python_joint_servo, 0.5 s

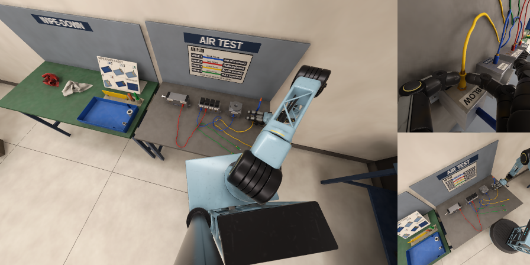R joints 44 80 -12 82 -116 -65 11, 572 -364 48, 33 66 -68, 25 63 73, 8, tips 0 -18 159, 30 104 172, 0 13 161, -30 105 171. Torso joints 812. Camera 2 195 1093, 45 -6 -89, -13 -99 0
arm.servo_j([0.763, 1.392, -0.211, 1.434, -2.017, -1.140, 0.193])
arm.gripper.move(0.008)
arm.move_thumb(0.000, -0.018, 0.159)
arm.move_index(0.030, 0.104, 0.172)
arm.move_middle(0.000, 0.013, 0.161)
arm.move_ring(-0.030, 0.105, 0.171)
torso.move(0.812)

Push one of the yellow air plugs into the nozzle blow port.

arm.servo_j([0.767, 1.394, -0.203, 1.427, -2.003, -1.128, 0.171])
arm.gripper.move(0.000)
arm.move_thumb(0.000, -0.006, 0.152)
arm.move_index(0.030, 0.103, 0.173)
arm.move_middle(0.000, -0.007, 0.149)
arm.move_ring(-0.030, 0.103, 0.172)
